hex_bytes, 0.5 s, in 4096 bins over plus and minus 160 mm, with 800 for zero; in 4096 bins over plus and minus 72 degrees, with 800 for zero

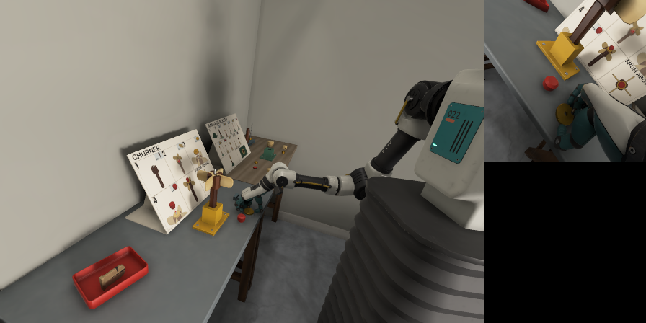R 88 567 801, 0 100 0, -100 0 -3, 29, tips 16 16 107, 16 78 107, 6 44 74, -10 40 66, -21 39 60. Base. Camera 563, 4 38 92, 99 -11 0

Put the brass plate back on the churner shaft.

8027FC80E800800800E9B8108A67F980D7687FE800800800800800800800800800800800800
